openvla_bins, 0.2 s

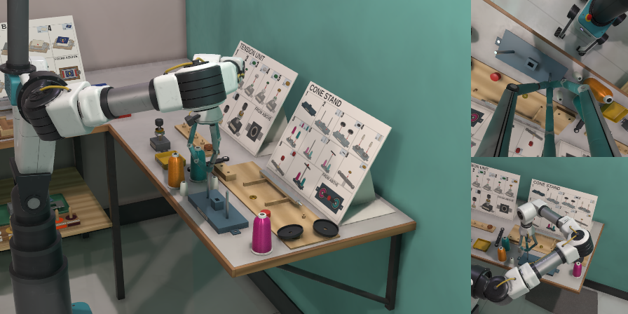R -76 30 2164, 1 91 42, -45 -37 81, 0, tips 0 -5 200, 5 3 200, -5 3 200. Base. Camera 1037, 0 -91 -41

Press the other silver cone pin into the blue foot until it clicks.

127 130 129 128 128 128 0 128 128 128 128 128 128 128 128 128 128 128 128
